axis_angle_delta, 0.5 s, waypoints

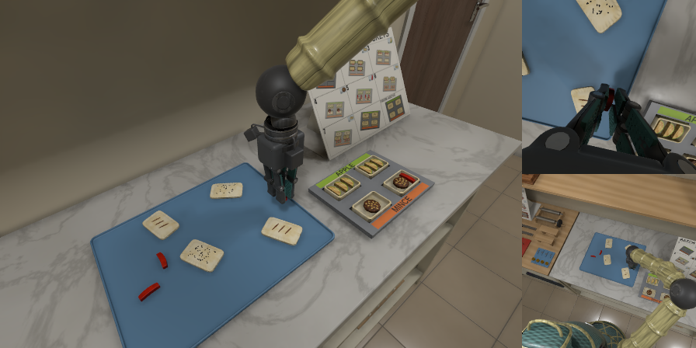R 682 -96 75, 1 1 -100, 5 -100 -1, 13. Base. Camera 333 174 499, 64 -41 -65, -57 -82 -6

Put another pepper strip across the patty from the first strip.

position: -8.6 -18.4 0.0; rotation: 0.00 -0.03 -1.00 0.5; gripper: 1.1
base: 0.0 0.0 0.0
